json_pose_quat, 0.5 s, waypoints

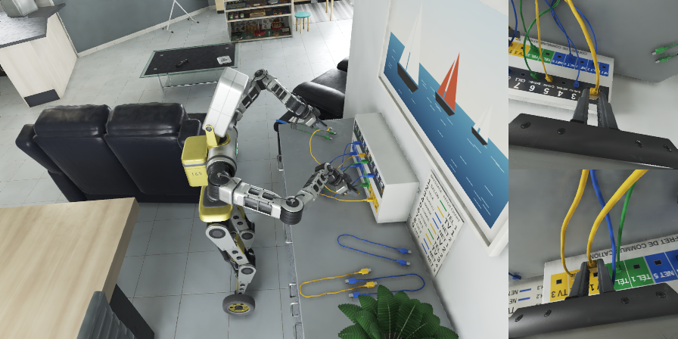R 628 -113 1003, 70 0 -71, 0 100 0, 15. L 531 161 1183, 71 1 -70, 0 100 1, 15. Base. Camera 261 -1130 2114, -5 74 -67, 99 -2 -10
{"right": {"position": [0.628, -0.113, 1.003], "rotation": [0.380, 0.001, 0.925, -0.001], "gripper": 0.015}, "left": {"position": [0.531, 0.161, 1.183], "rotation": [0.388, 0.000, 0.922, 0.004], "gripper": 0.015}, "base": [0.000, 0.000, 0.000]}

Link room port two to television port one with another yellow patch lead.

{"right": {"position": [0.657, -0.117, 1.008], "rotation": [0.383, 0.000, 0.924, -0.003], "gripper": 0.000}, "left": {"position": [0.532, 0.161, 1.183], "gripper": 0.000}}
